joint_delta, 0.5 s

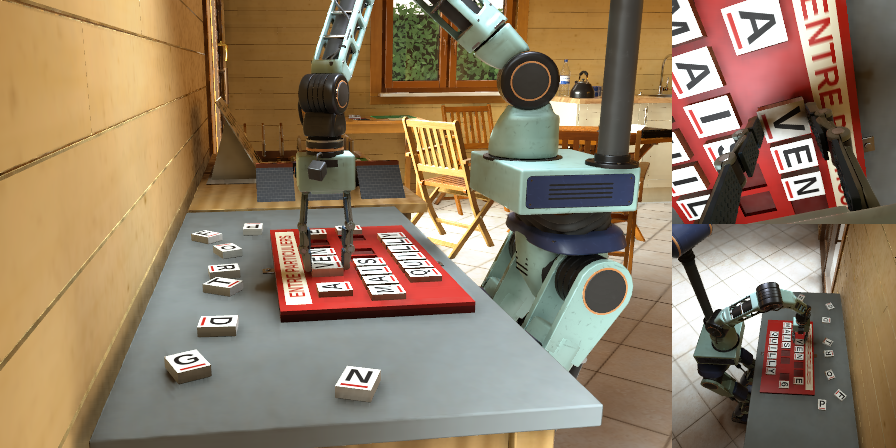R joints 16 43 41 118 -47 38 -33, 431 131 36, -1 0 -100, 100 0 -1, 53. Torso joints 369. Base. Camera 550 1231 359, -12 -97 -23, -99 12 0

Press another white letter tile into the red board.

R486518481495484486511491 B500500500
